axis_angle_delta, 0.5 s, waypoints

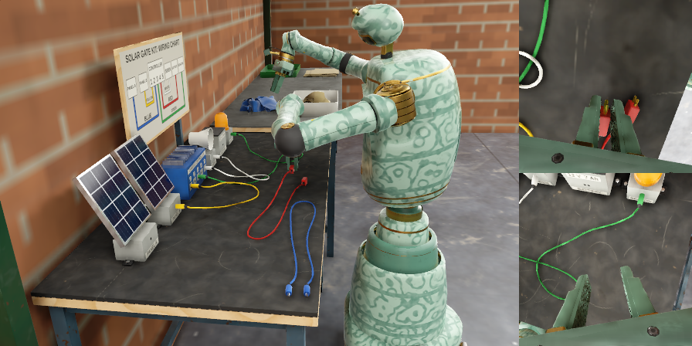R 506 -348 1081, 34 21 -92, 44 -90 -4, 37. L 393 71 896, -3 0 -100, -100 9 3, 13. Base. Camera 236 1577 1465, 17 -92 -36, -99 -16 -4

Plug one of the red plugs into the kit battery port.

right position: -4.1 13.0 -2.1; rotation: 0.80 0.32 -0.51 30.5
left position: 5.4 -6.7 5.1; rotation: -0.15 0.41 0.90 51.2; gripper: 0.0
